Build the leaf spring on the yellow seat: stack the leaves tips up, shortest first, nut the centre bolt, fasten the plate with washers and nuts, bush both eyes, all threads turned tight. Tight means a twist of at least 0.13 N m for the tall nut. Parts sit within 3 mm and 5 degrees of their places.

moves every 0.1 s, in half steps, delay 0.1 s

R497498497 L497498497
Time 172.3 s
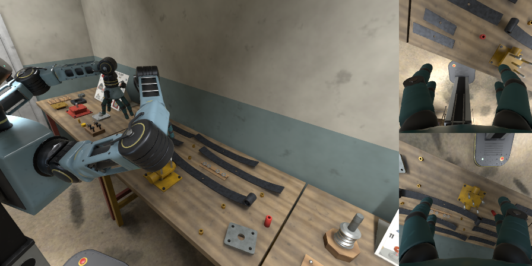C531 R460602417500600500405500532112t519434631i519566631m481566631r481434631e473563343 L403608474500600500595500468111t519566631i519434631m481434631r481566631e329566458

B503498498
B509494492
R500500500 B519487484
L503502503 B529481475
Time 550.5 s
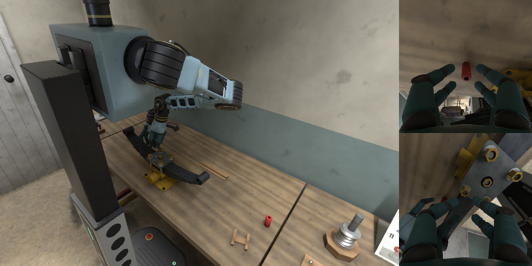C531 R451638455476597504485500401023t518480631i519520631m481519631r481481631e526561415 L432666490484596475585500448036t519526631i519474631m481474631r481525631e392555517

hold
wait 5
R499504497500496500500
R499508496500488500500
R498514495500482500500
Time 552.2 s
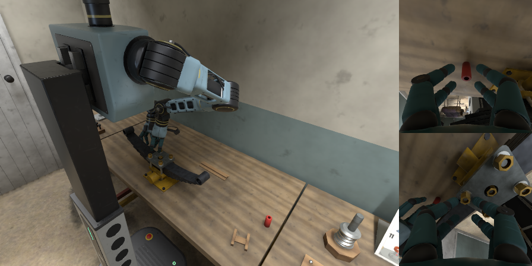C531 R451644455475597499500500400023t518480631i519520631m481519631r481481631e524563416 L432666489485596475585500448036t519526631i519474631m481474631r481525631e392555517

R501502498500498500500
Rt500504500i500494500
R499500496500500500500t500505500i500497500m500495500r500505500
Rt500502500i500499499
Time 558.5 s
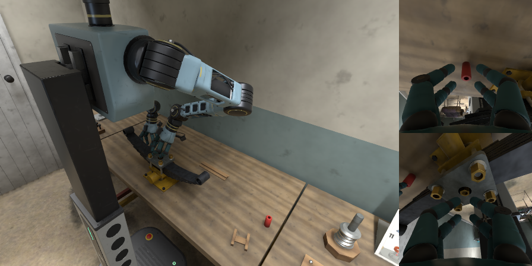C531 R454642441451585482534500406015t518484631i519515631m481515631r481484631e533561406 L432666489484596475585500448036t519526631i519474631m481474631r481525631e392555517

R499520496
R499520496
Rt500505500i500496500m500496500r500505500
R501506496501498498500t500507497i500490496m500490496r500510496
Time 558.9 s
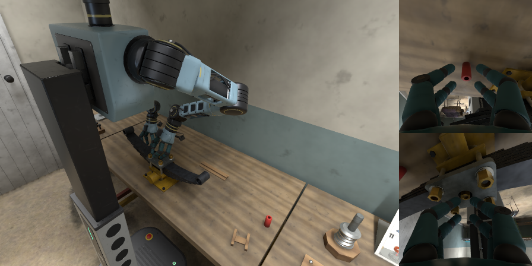C531 R454645441453585476546500411015t518484631i519515631m481515631r481484631e530562409 L432666490484596475585500448036t519526631i519474631m481474631r481525631e392555517

Rt500517492i500475487m500475487r500524488
Rt500517492i500474486m500475486r500524487
R501504498500502500500t500511496i500483492m500485493r500514493
Rt500511496i500483492m500486493r500514493
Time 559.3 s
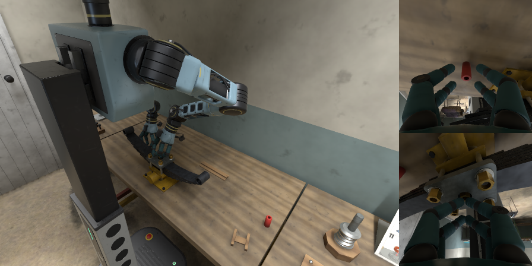C531 R454645441454585475547500412000t518491629i519507628m481505627r481494627e530562409 L432666489485596475585500448036t519526631i519474631m481474631r481525631e392555517

R499504497500500500500t501511495i500482491m500485492r500515492
R499504497500500500500t501512494i500481490m500483491r500517491
Rt501513494i500480489m500482490r500518490
Rt501514493i500478488m500481489r500519489
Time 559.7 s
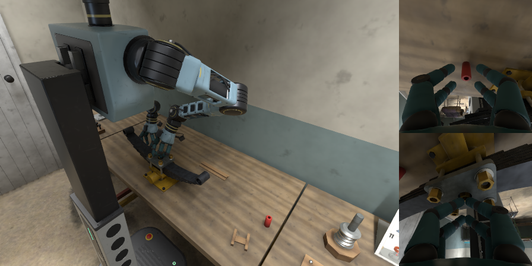C531 R454645441454586476547500412000t518491629i519508628m481505628r481494628e530562409 L432666489484596475585500448036t519526631i519474631m481474631r481525631e392555517

Ri500477487m500480488
Rt501515492i500476486m500479487r500521488
R499504497499504502500t501516492i500475485m500478486r500522487
R498504499499518502500t501516491i500474484m500478485r500523486
R498504499500534500500t501517490i500473483m500477484r500524484
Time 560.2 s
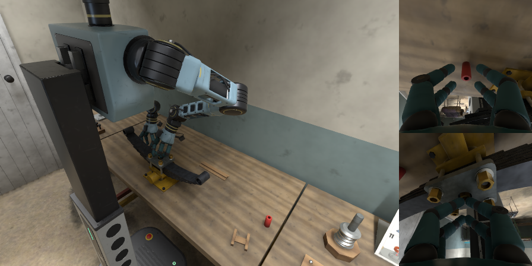C531 R454645441454585476546500411000t518491629i519508629m481505628r481494628e530562409 L432666489484596475585500448036t519526631i519474631m481474631r481525631e392555517

R498504499500546500500t501518490i500472482m500476483e518498472
R497504501500550500500i500471481m500475482r500525483
R499504502499552502500t500519489i500471480m500474481r500526482
R499504502499552502500t500520488i500470479m500473480r500527481
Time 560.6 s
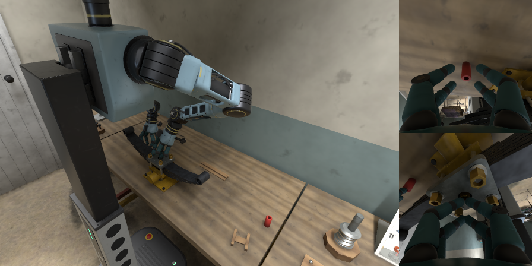C531 R454645442450586487525500403000t518491629i519508629m481504628r481495628e532562405 L432666489485596475585500448036t519526631i519474631m481474631r481525631e392555517

R499504502502554501500i500469478r500528480
R499504502502554501500t501521487i500468477m500472478r500529479
R499504502502554501500
R499504502499552502500
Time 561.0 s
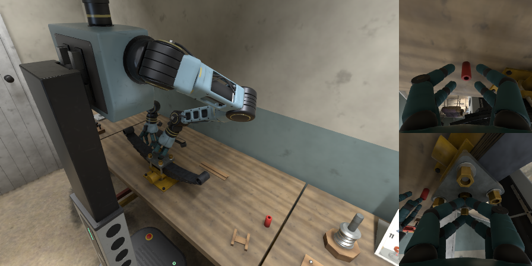C531 R454645442449586502496500400000t518491629i519508628m481504628r481495628e535562399 L432666489485596475585500448036t519526631i519474631m481474631r481525631e392555517

R502504501499552502500
R502504501499550502500
R502504501502538501500
hold
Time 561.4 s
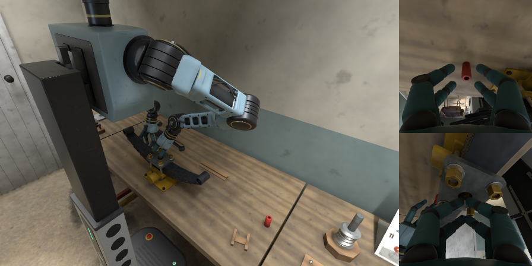C531 R454645443451586516469500405000t518491629i519508628m481504628r481495628e535565392 L432666489485596475585500448036t519526631i519474631m481474631r481525631e392555517

hold
hold
hold
hold
R501504498500516500500
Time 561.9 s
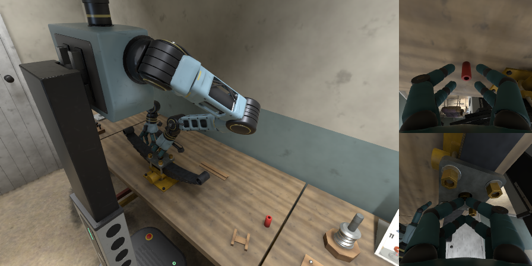C531 R454645444452586519463500407000t518491629i519508628m481504628r481495628e535567389 L432666489485596475585500448036t519526631i519474631m481474631r481525631e392555517

R502504501500532500500
R502504501500544500500
R502504501502548501500e485530452
R503504499502536501500
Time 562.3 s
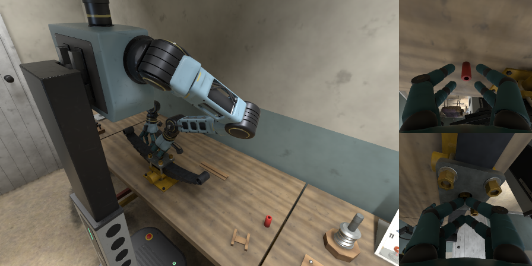C531 R454645444454586523455500411000t518491629i519507628m481504628r481495628e534570385 L432666489485596475585500448036t519526631i519474631m481474631r481525631e392555517

hold
hold
hold
hold
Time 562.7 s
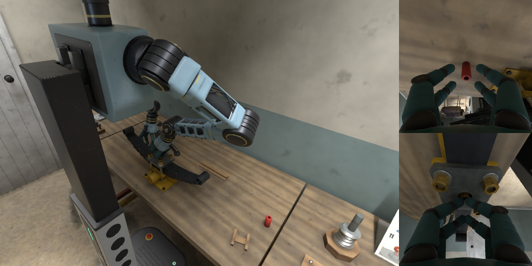C531 R455645444459585532440501420000t518491629i519507628m481504628r481495628e533572381 L432666489485596475585500448036t519526631i519474631m481474631r481525631e392555517

R501502498m500472479r500528479 L500514494t500499499
Rt501515492i500477486m500480487r500520487 L501528492t500495499i500506499m500506499r500494499
R501500498t501501498i500496497m500499498r500502498 L501540492t500498500i500502500m500501500r500499500
Rt501491502i500510502m500513503r500488503 L499540496t500495499i500507498m500508498r500493498
